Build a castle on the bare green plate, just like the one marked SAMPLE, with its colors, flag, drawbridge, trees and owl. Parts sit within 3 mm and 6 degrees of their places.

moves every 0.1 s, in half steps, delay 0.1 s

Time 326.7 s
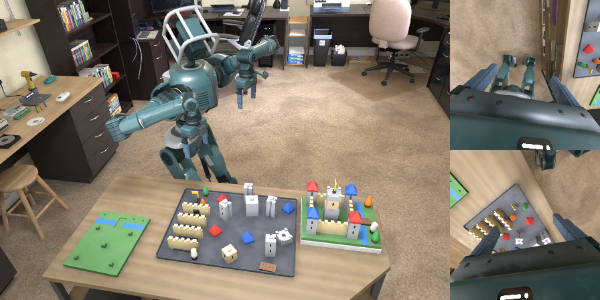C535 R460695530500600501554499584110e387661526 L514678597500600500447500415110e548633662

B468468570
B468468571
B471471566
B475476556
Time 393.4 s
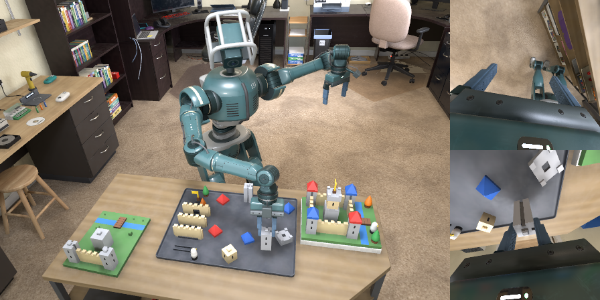C535 R518728445495595469598500482036e462679505 L614678592500600500416500447110e623656659

R390460522502530500500
R379474524502534500500
R373484527502538502500
R368490530502540502500
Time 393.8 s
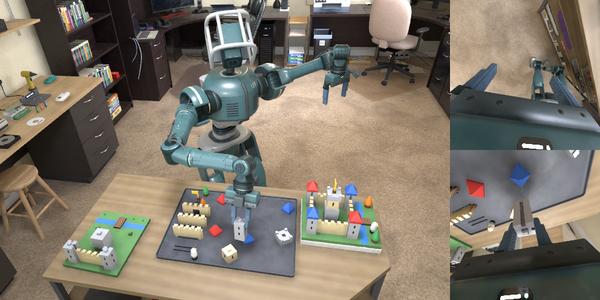C535 R494720449488595471592500460036e441676505 L614678592500600500416500447110e623656659

R366490530502540500500
R367490528500538500500
R367492528500538500500
R368496530502540500500
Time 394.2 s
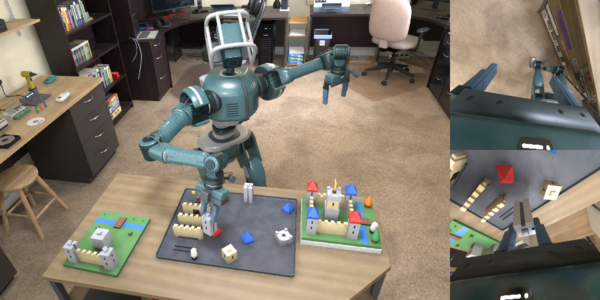C535 R467718455480595475577500436036e420675511 L614678592500600500416500447110e623656659

R368498530502540500500
R370500528502538500500
R370502528502538500500
R370504528500538502500
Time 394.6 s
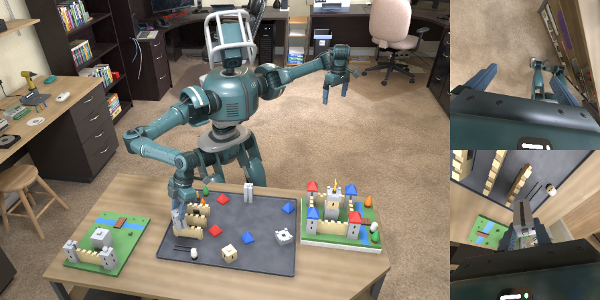C535 R439717462474595483556500417036e403674522 L614678592500600500416500447110e623656659

R370506528500538502500
R370510530500538500500
R372514531500538500500
R372514529500538500500
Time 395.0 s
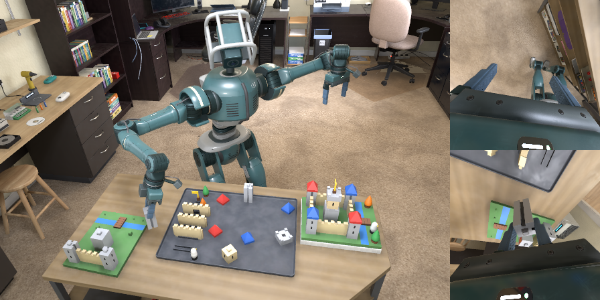C535 R411719468470595490531500405036e390671535 L614678592500600500416500447110e623656659

R372514529500538500500
R372514529500536500500
R372514529500536502500
R374514529500538502500
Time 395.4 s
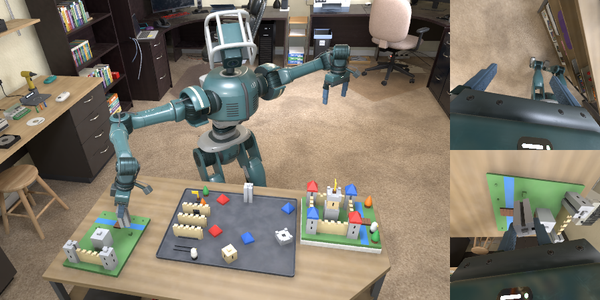C535 R384721474468595499504500400036e383668546 L614678592500600500416500447110e623656659

R377514527500538500500e490500520
R390514524500532500500
R411516520500526502500
R444526514500516502500
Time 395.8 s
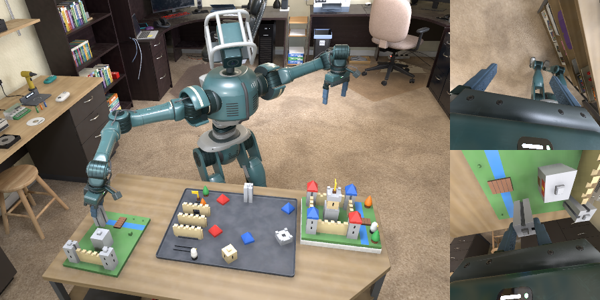C535 R360724480469595507479500402036e381667550 L614678592500600500415500447110e623656659

R477532506
R494522499500502500500
R500508498
hold
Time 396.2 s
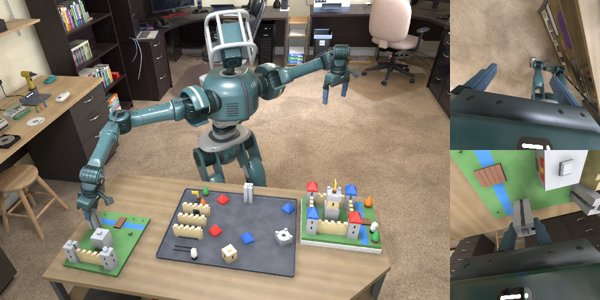C535 R354729481469595508473500404036e381667550 L614678592500600500416500447110e623656659

hold
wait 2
R502500502
R503500505498500500500
R503504505
